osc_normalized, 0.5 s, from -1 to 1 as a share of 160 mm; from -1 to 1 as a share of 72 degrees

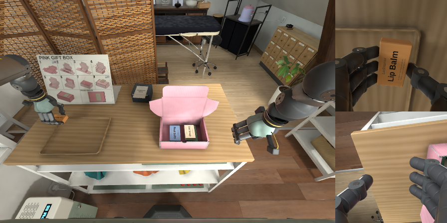R 401 -310 1033, 18 0 -98, 3 100 1, 53, tips 0 -36 145, 23 34 146, 0 34 146, -23 34 146. L 573 580 934, -1 0 -100, 100 -5 -1, 34, tips 0 28 145, 23 -23 147, 0 -24 147, -23 -25 147. Base. Head 0 49. Camera 133 1 1490, 66 0 -75, 0 -100 0

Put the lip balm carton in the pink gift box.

[0.000, 0.000, 0.000, 0.000, 0.000, 0.000, 0.17, 0.000, 0.000, 0.000, 0.000, 0.000, 0.000, 0.000, 0.000, 0.000, 0.000, 0.000, 0.000, -0.041, -0.248, 0.198, -0.001, -0.004, 0.078, 0.69, 0.000, 0.000, 0.000, 0.000, 0.000, 0.000, 0.000, 0.000, 0.000, 0.000, 0.000, 0.000, 0.000, 0.000, 0.000, 0.000, 0.000]
